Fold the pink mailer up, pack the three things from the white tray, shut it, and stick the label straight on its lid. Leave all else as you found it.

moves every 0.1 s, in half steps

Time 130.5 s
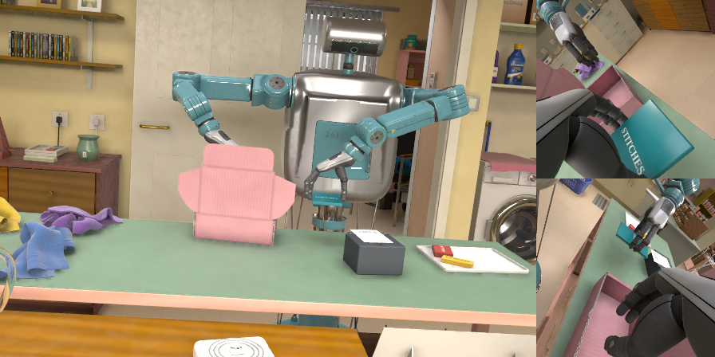C510 R475572656499600500595501468030t515525624i522569625m504570625e432511727 L545579647500600501600500494080t515499624i521405625m504404625e635506666

L396508492e402528497
L414508493498502500500e422536503
L444504494e450532504
L474500497e478516503
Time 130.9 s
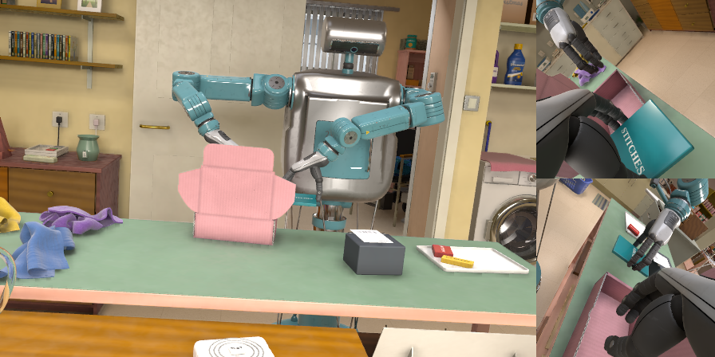C510 R475572656499600500595501468030t515525624i522569625m504570625e432511727 L530581646501600500600499493080t515499624i521405625m504404625e618513666

Le496504500
hold
L502500500500500502500
hold
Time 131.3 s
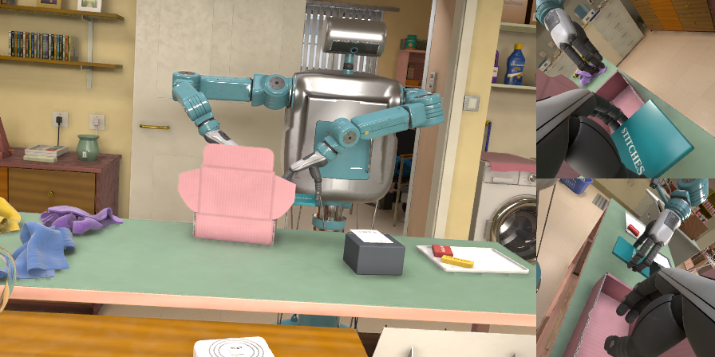C510 R475572656499600500595501468030t515525624i522569625m504570625e432511727 L529581646500600500600500493080t515499624i521405625m504404625e617513666

hold
B500499500
B500492500
B500478501
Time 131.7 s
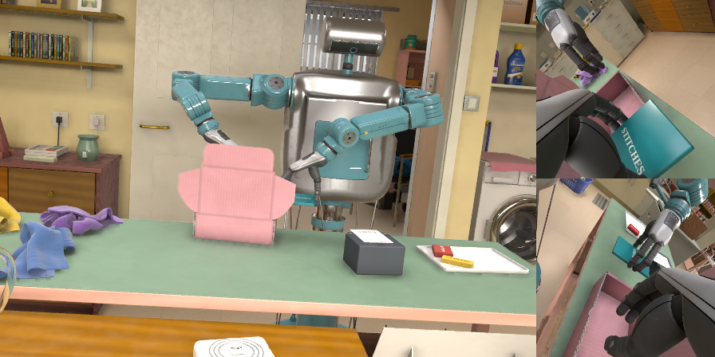C510 R473572656499600500595502468030t515525624i522569625m504570625e430511727 L528581646499600500600501493080t515499624i521405625m504404625e616513666

B500463501
B500451501
B500444501
B500443502
